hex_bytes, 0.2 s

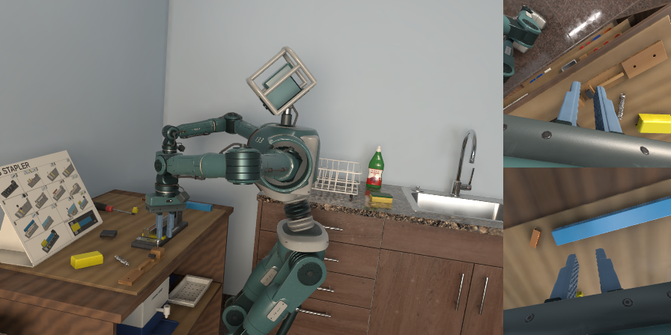R -332 448 1890, 0 100 0, 96 0 -27, 25. L -220 459 1235, 0 100 0, -85 0 -52, 20. Base. Camera 577, 2 19 98, 100 -9 0

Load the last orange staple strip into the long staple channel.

8375A8939807804B9ECA5800800800800800800D1E800800800
